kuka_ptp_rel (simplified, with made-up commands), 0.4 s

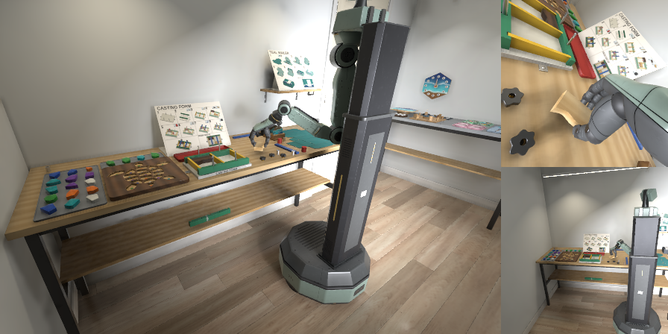R joints -55 -10 131 -13 -83 4, 343 316 52, 14 -8 -99, 69 72 4, 44, tips 20 24 149, 30 87 150, 8 87 150, -14 51 68. Torso joints 676. Base. Camera -779 1112 488, 77 -50 -39, -54 -84 1

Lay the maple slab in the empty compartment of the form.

PTP_REL {A1 2.70, A2 2.70, A3 -1.68, A4 12.23, A5 0.79, A6 -16.05}
GRIP(29.6)
